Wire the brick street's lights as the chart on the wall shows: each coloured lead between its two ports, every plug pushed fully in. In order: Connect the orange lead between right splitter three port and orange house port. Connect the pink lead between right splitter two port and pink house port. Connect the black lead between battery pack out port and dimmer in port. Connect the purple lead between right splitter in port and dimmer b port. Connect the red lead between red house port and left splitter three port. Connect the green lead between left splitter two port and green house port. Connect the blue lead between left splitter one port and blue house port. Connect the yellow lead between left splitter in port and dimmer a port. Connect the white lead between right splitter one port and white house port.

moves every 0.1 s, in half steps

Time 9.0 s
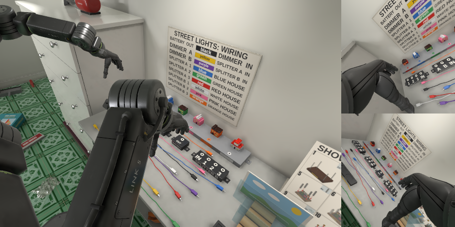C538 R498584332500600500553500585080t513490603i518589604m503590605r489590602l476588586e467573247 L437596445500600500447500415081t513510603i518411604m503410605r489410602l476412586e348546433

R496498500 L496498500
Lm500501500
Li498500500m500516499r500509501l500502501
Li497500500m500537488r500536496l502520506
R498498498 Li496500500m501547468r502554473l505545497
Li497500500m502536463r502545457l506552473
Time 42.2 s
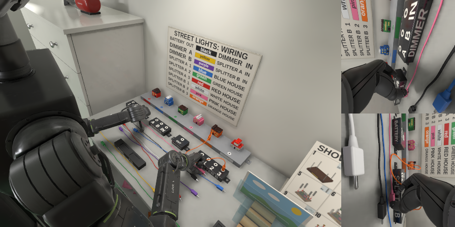C538 R538670373565574484533491594009t513523605i513554605m505536563r491534555l482533550e494630283 L463666451454575548429500430015t513480605i512442605m506463562r492466556l482467550e395638392

R498510500498516502500i499502500
R498510500494530504500t500503500i500498500
R496510500492546506500t500506500i500496500
R494510500490560506500e450528587
R490510502486574510500i500501500e432532611
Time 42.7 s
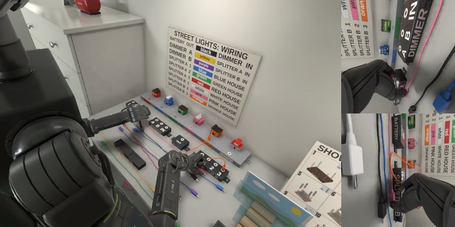C538 R539670372565574482536491593008t513524605i513553605m505537562r491534555l482533550e494630284 L463666451454574548429500430015t513480605i512442605m506463562r492466556l482467550e395638392

R490510502484588510500
R500500500500500500500e500500500
Ri499502500
hold
hold
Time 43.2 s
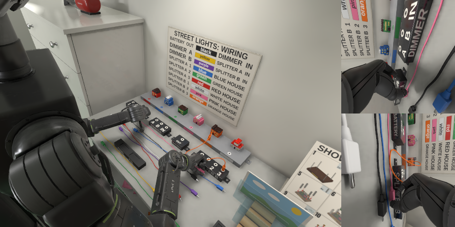C538 R540670371565573480538491592007t513525605i514552605m505537562r491534555l482533550e493631285 L463666451454574548429500430015t513480605i512442605m506463562r492466556l482467550e395638392

Rt499506500
hold
Rt500506500
hold
Rt500503499i499500500
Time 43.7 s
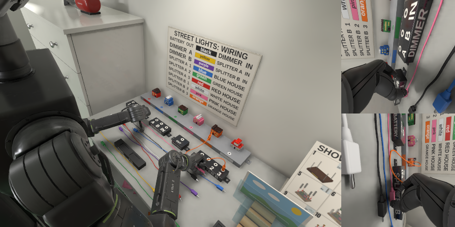C538 R540670372565574481538491592006t513525605i513551605m505536562r491534555l482533550e493631284 L463666451454574548429500430015t513480605i512442605m506463562r492466556l482467550e395638392

Rt500506499i500498500m500500499
R492500500t500504499i500499500
R490500498t500501499i500501500
R488502498500502500500t500499500i499503501m501500500
R484506496498508502500m500500501
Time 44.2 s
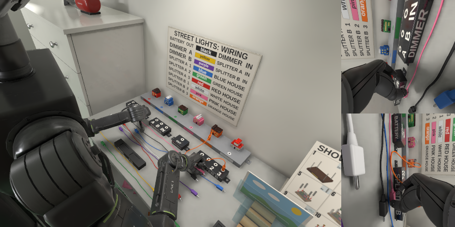C538 R539671372565574482537491593006t513526604i513552605m505537562r491534555l482533550e493631284 L463666451454575548428500430015t513480605i512442605m506463562r492466556l482467550e395638392

R488506496496522504500m500500501
R488506496494530504500
R490502500492536504500e465518555
R492500502492540506500e455520567
R492498506492540506500e457516569
